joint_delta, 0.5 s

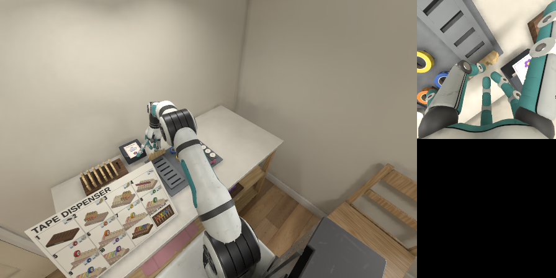R joints 14 58 59 16 68 -20, 739 -105 880, 0 27 -96, 100 -1 0, 17, tips 0 -16 147, 113 -36 129, 10 13 147, -10 13 146, -113 -37 129. Torso joints 647. Base. Camera 5 129 1599, 54 -50 -68, -67 -74 0

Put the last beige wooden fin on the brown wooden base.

R499501499496499502499t500501499i499500500m500500500r500499500l500500500 B500500500
